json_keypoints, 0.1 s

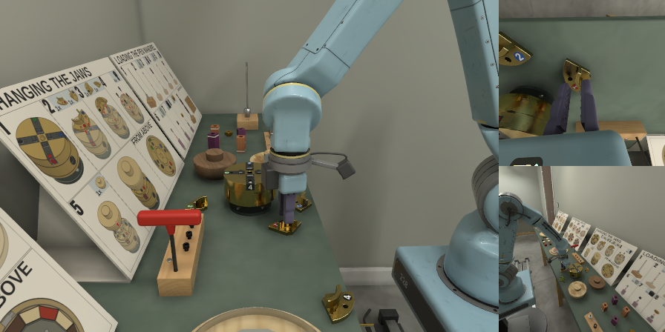R 417 -37 35, 0 0 -100, -19 98 0, 16. Camera 493 474 350, -2 -92 -40, -100 3 -1
{"arm": {"points": [417.4, -37.4, 154.9, 420.7, -54.9, 34.8, 413.7, -19.5, 34.9]}}

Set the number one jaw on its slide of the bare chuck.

{"arm": {"points": [416.8, -37.4, 146.0, 420.1, -54.9, 26.0, 413.1, -19.5, 26.0]}}
